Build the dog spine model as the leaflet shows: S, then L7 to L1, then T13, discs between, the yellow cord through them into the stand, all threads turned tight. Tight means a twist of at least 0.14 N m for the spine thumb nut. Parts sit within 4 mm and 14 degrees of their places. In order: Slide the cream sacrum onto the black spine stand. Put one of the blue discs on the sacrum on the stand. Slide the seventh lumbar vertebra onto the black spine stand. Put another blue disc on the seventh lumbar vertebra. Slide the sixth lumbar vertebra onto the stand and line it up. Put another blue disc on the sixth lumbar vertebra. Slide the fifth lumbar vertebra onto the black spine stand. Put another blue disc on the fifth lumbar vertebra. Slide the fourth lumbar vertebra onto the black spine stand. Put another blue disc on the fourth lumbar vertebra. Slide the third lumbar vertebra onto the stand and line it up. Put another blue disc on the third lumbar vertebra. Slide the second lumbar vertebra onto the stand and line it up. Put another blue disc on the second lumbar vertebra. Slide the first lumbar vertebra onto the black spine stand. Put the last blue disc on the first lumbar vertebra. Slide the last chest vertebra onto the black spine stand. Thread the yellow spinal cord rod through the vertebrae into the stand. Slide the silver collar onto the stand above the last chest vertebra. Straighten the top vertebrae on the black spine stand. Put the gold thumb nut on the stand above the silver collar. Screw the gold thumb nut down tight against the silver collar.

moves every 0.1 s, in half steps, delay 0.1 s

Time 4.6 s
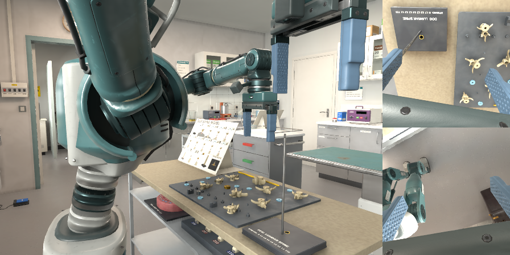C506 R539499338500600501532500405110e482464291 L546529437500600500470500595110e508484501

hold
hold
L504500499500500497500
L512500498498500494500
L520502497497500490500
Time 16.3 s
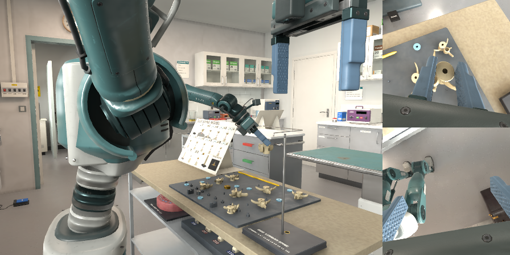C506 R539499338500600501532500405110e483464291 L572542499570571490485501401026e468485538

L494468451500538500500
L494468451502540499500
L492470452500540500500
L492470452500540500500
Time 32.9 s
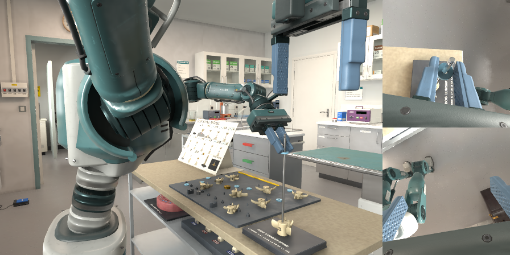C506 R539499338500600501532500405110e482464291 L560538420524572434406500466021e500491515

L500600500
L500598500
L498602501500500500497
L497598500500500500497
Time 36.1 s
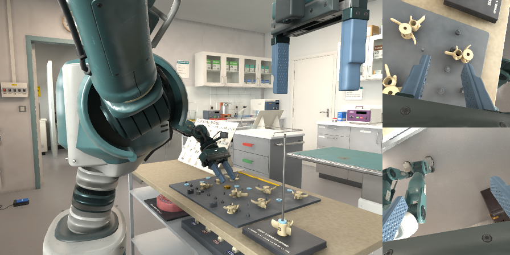C506 R539499338500600501532501405110e482464291 L530573484543571444421500439042e446506544

L453502602501482502500
L455502597500484500500
L454504596500484500500
L456510592498484501500
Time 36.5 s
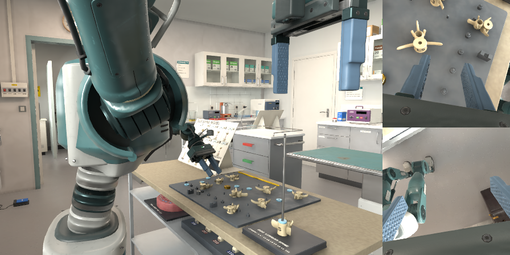C506 R539499338500600501532501405110e482464291 L521573505550571450429500429042e426505543

L459520584500484500500
L466532573500486500500
L474542554501488502500
L487546528501492502500
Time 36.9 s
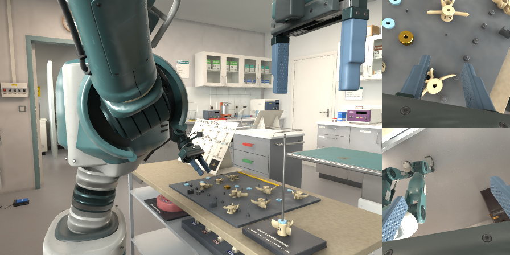C506 R539499338500600501532501405110e482464291 L513577520554571455437499423042e416504541

L495538509
L500520503500498500500
hold
hold
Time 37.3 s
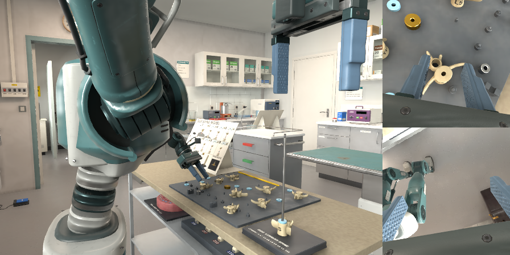C506 R539499338500600501532500405110e482464291 L512584524556571457440499420042e418505541

L499512498500500500497
L500524497
L502526499500500500497
L500518500
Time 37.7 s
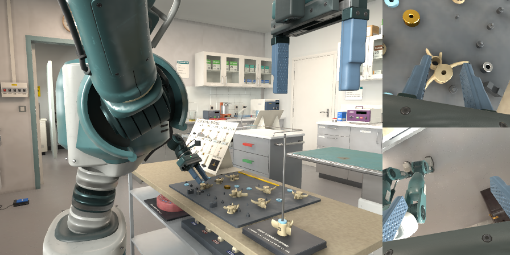C506 R539499338500600501532500405110e482464291 L512587524556571457440499420036e419505541

L498510501500500500497
hold
hold
L500500500501500502497
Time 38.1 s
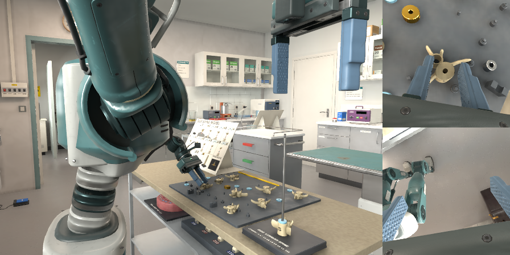C506 R539499338500600501532500405110e482464291 L511589524556571457440499420033e420505542

hold
L500500500500500500497
hold
L500500500500500500497
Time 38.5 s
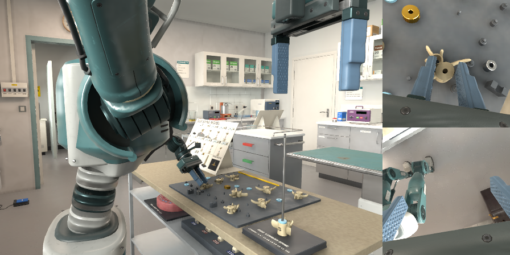C506 R539499338500600501532500405110e482464291 L511589524556571457440499420027e420505542

hold
L502500499500500500497
hold
L500496500500500500497
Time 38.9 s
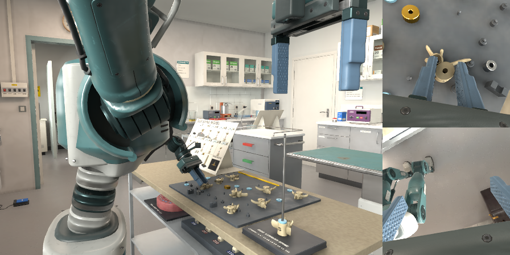C506 R539499338500600501532500405110e482464291 L512589524556571457440499420025e420505542

L500476500
L502450499500500500497
L506428485500498500500
L515416470499496498500
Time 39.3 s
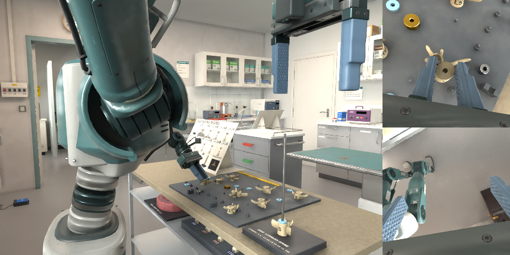C506 R539499338500600501532500405110e482464291 L512582523556571458440499420025e418505541

L524420453499496498500
L531426439500494500500
L536432427500492500500
L539434420498490501500
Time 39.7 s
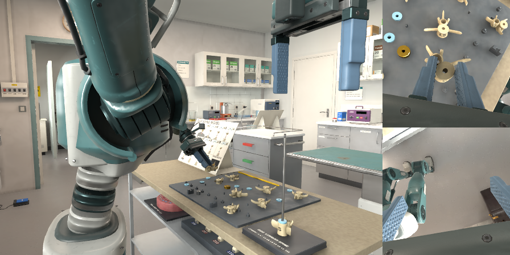C506 R539499338500600501532500405110e482464291 L517566513558572460443500417025e414503540

L540438419497490500500
L541438416499490498500
L542440415500490500500
Re499500498 L542438415498490501500e579492516
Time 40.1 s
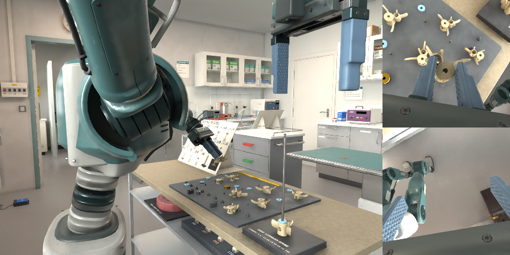C506 R539499338500600501532500405110e482464291 L525553495560571465449500414025e421503542

L542440415497490500500
L541440416499490498500
L539442415498490501500
L542438415500490500500
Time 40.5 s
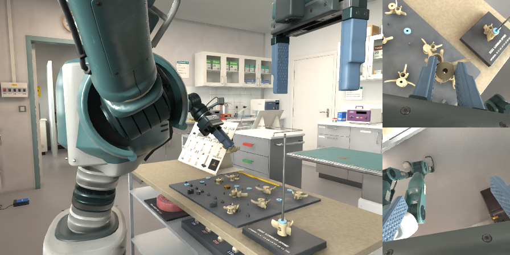C506 R539499338500600501532500405110e482464291 L533542480563571468455500411025e440501545

L542440415500490500500e622460476
L541440416500490500500
L541440416500490500497
L539442415499490498500
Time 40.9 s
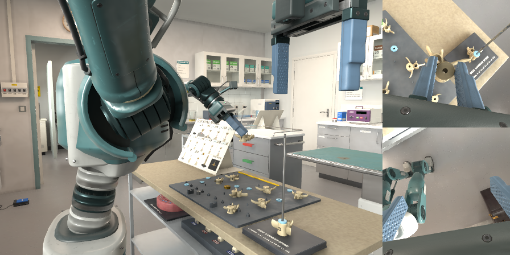C506 R539499338500600501532500405110e482464291 L543527460565571474462501407025e465493540

L538446410499490498500
L536452407500490500500e597448422
L531464404500490500500e586448416
L523474404500492500500
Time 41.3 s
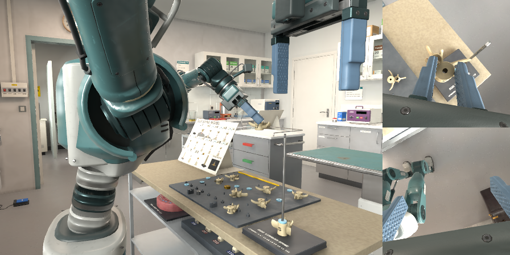C506 R539498338500600500532500405110e482464291 L551516441567571479470501405025e487484526

L514488422500494500500
L507498445499494498500
L502502470
hold
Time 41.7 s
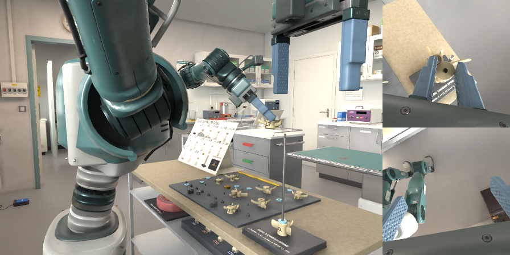C506 R539499338500600501532500405110e482464291 L554514426568571482475501403025e500477510

hold
hold
hold
L518500491
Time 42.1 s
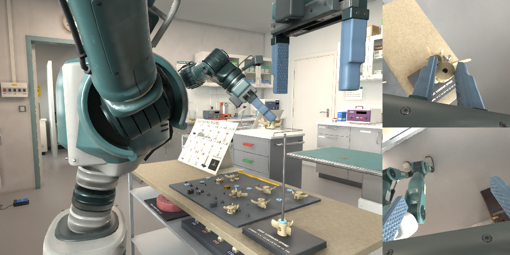C506 R539499338500600501532500405110e482464291 L553514426568571482475500403025e501477509

L535502482
L541506480501498502500
L533508484
L519512492
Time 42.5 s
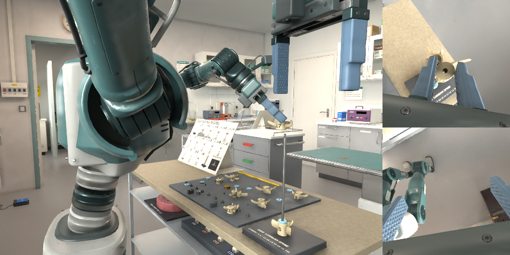C506 R539499338500600501532500405110e482464291 L559515423568571483475501403025e504478505

L506514498
L500514500
L500514500
hold
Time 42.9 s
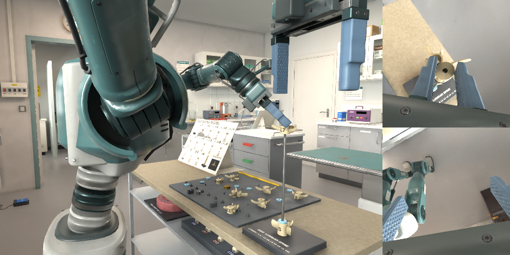C506 R539499338500600501532500405110e482464291 L561518422568571483475501403025e505480504

hold
hold
L499524498
L499550498
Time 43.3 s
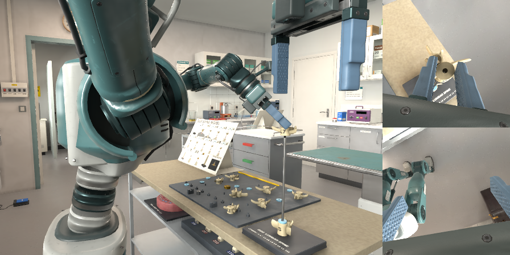C506 R539499338500600501532500405110e482464291 L562519422568571483475501403025e505480504

L500576500e508532501
L500588500e510538500
L499594498
L499598498
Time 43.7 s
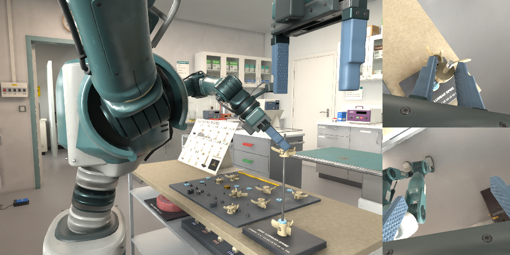C506 R539498338500600501532500405110e482464291 L561535421568571483475501403025e507487504

L498598501
L498598501e506558501
Re502502499 L500598500e505556496
L500598500e504560492
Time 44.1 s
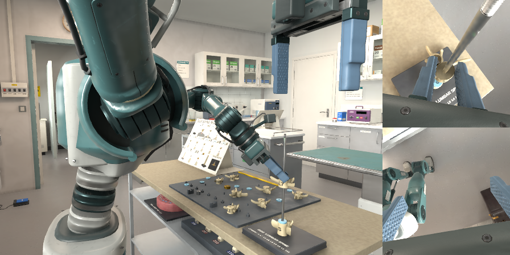C506 R539499338500600501532500405110e482464291 L561556421568571483475500403025e509499503

L499588498e502554490
L497576500
L497554500
L497534500
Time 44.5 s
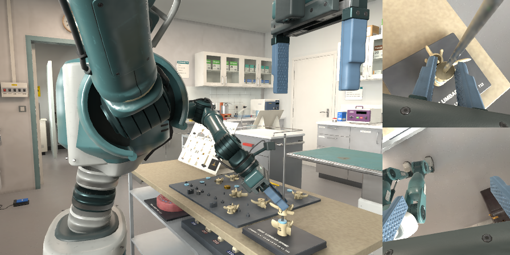C506 R539499338500600501532500405110e483464291 L561572421568571483475501403025e510511501

L500514500
hold
hold
hold
L499500498500500500507
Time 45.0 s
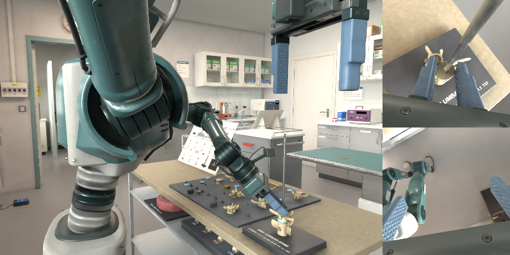C506 R539499338500600501532500405110e483464290 L561577421568571483475500403025e509514501

hold
L500500500
hold
L491492505
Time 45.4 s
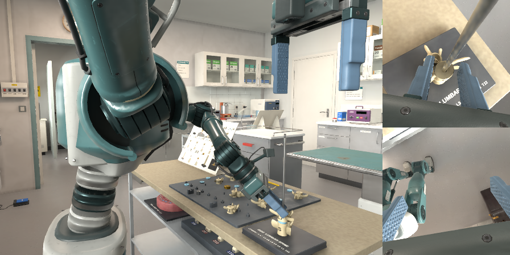C506 R539499338500600501532500405110e483464290 L561577421568571483475500403032e509514501

L475476507
L458466521500498500510
L445466537500494500500e482478538
L445482559500488500500e473482547
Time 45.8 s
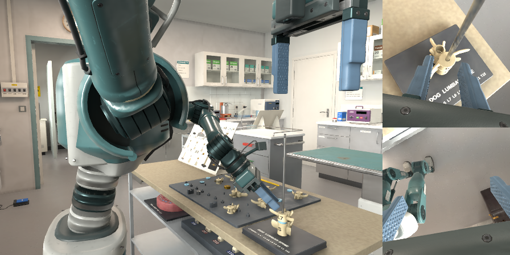C506 R539499338500600501532501405110e483464291 L554571424569571483476500403038e508512504

L455504582500480500500
L478518597500476500500
L506520600500474500500e454506555
L533514599500474500500e461496541
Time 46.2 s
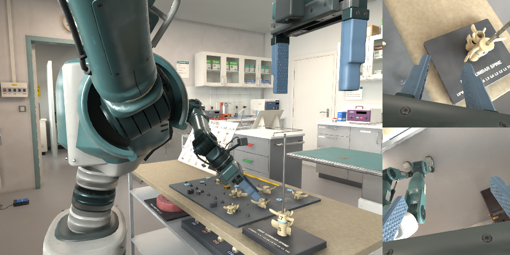C506 R539499338500600501532501405110e483465290 L547572442570571493490500400042e500511516

L552510594501474502500e471490531
L563510588501474502500e481492521
L568508584500476500500e487494513
L569508586500476500500e489496512
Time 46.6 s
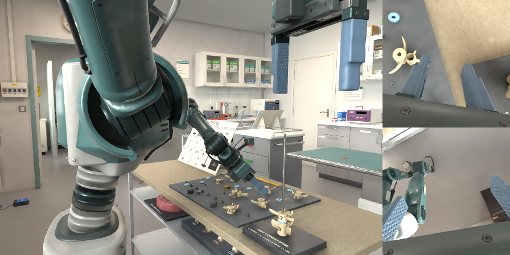C506 R539499338500600501532500405110e483464290 L559575461570571507509500400042e494510523

L568508584500476500500e495500504
L563510582500476500500e498502501
L558516576500478500500e505508493
L554526567502478499500e511510488
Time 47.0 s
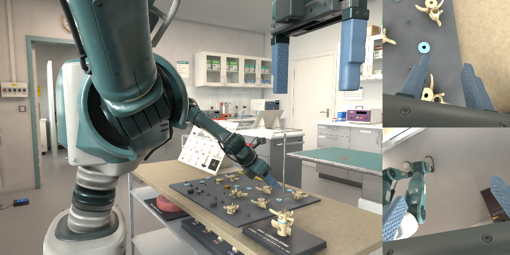C506 R539499338500600501532500405110e483464290 L573577479568571519526500404042e492510524

L546538558502480499500
L534546542500484500500
L518544522500488500500
L503534507
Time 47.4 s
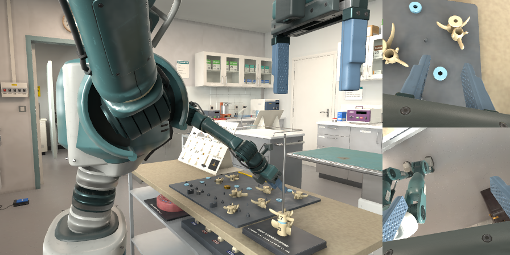C506 R539499338500600501532500405110e483464291 L582585490564571528539501408042e495514521

L500518500
hold
L499500498
hold
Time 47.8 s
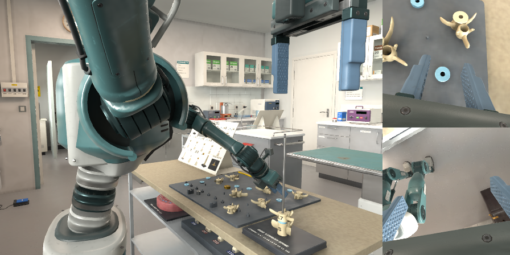C506 R539499338500600501532500405110e483464291 L582588490564571529541501409042e496517520

L500506500500500500497
L503520500
L503526500500500500497
L501524502
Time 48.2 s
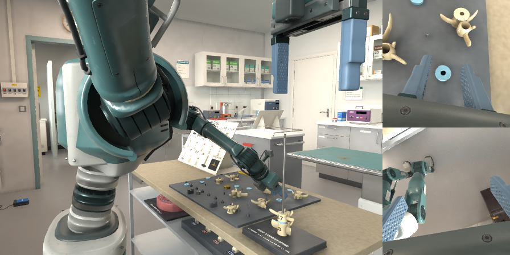C506 R539499338500600501532500405110e483464291 L582591490564571529541501409036e496518519

L498514501500500500497
L498506501
L500500500500500500496
hold
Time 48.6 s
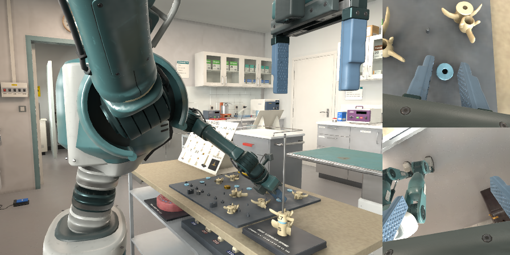C506 R539499338500600501532500405110e483464291 L582593490564571529541501409029e496520518

L500500500500500500497
hold
L500500500500500500497
hold
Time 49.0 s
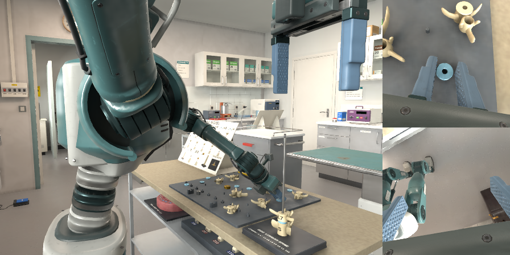C506 R539499338500600501532500405110e483464291 L582593490564571529541501409023e496520518

L500500500500500500497
hold
L500500500500500500497
hold
L501500502500500500497
L501496502
L500476500
L500452497e499466511
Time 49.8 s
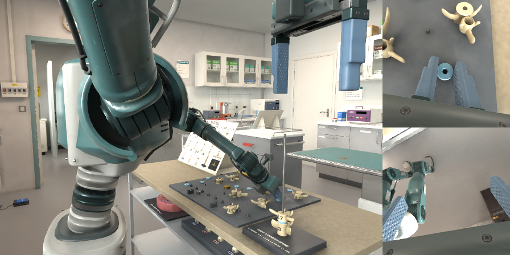C506 R539499338500600501532500405110e483464291 L582593490564571529540501409021e496520519

L497428490500502500500
L494416479500506500497
L490410465500510500500
L488412453500514500500e498452507
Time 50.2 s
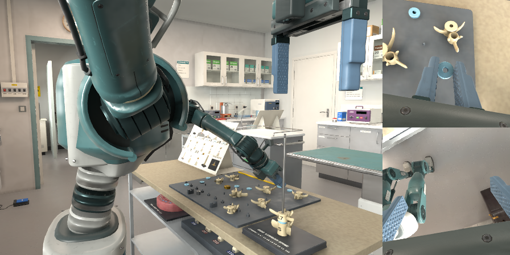C506 R539499338500600501532500405110e483465291 L581577487565571527538501407021e495512521

L485414443500518500500e499448506
L484416438500520500500e500454503
L480416434500520500500e500456500
L482414433500520500500e503454495
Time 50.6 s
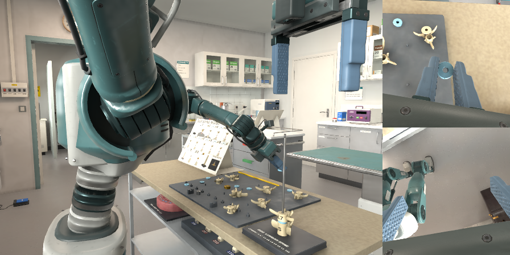C506 R539499338500600501532501405110e483465290 L578561477568571520527501404021e495502523

L481418431500522500500e504456492
L481416431498522501500e506452485
L479414429498522501500
L479418429500522500500
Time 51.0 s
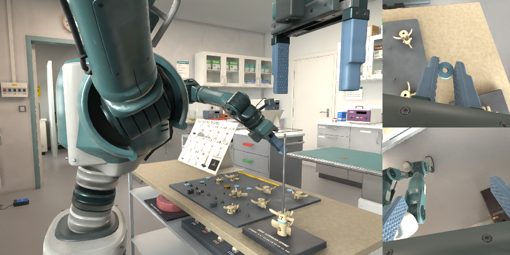C506 R539499338500600501532500405110e483464290 L573541461570571507510500401021e495492521

L478418428500522500500
L476422425500522500500
L467432421500522500500
L459444417500524500500e511460468
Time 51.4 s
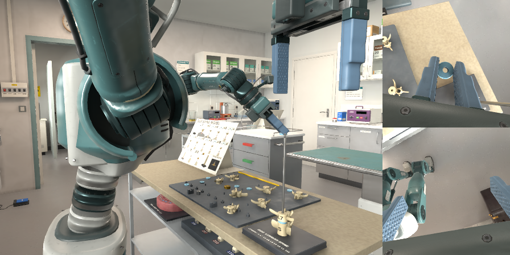C506 R539499338500600501532500405110e483464291 L568524446570571496494501400021e497483517

L448468413500524500500
L444490414500522500500
L452502431500516500500
L467502452500510500500
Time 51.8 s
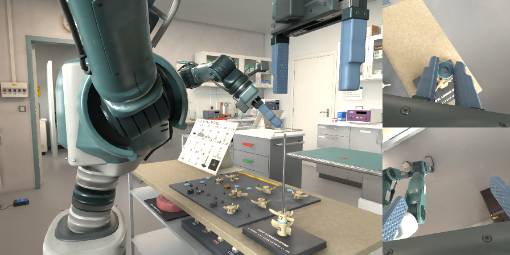C506 R539499338500600501532500405110e483464291 L557518428569571485478501402021e500477510

L482502478498506501500
L495500494
L500500500
hold
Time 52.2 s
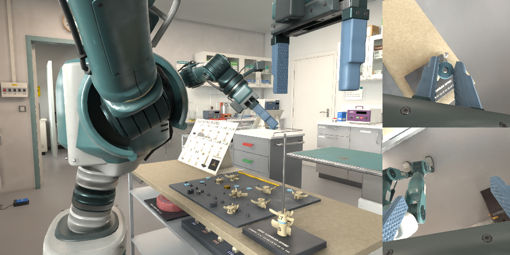C506 R539499338500600501532500405110e483464291 L554518424568571482474500403021e502477507

L502500499
L517502496
L532504492
L535506492
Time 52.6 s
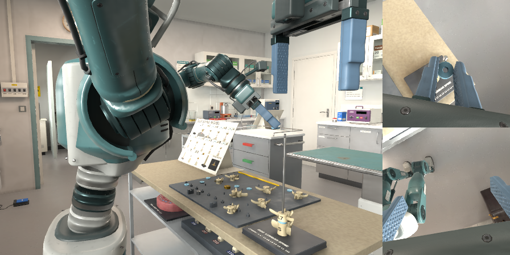C506 R539498338500600501532500405110e483464290 L556519423568571482474500403021e502477507

L528508493
L516512495
L506514498
L501514502
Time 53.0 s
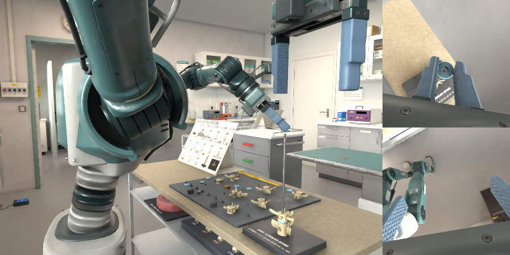C506 R539499338500600501532500405110e483464290 L561521421568571482474500403021e505479504

L498514501
Le499496498
L500502500
hold
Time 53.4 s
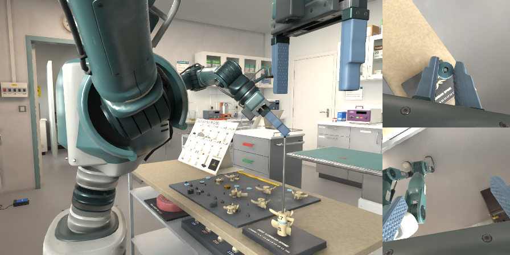C506 R539499338500600501532500405110e483465290 L561523422568571482474500403021e505480504

hold
L500520500
L500544500
L500568500
